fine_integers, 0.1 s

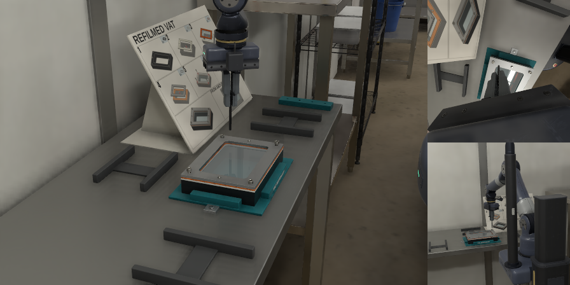R 577 112 998, 1 0 -100, -85 -53 -1, 4. Base. Camera 220 1150 1382, 33 -85 -40, -94 -35 -1
57741,11217,99796,-27453,15172,-47,442,0,0,0

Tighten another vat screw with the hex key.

56618,11192,100176,-30187,8525,-21,0,-2,-19,0
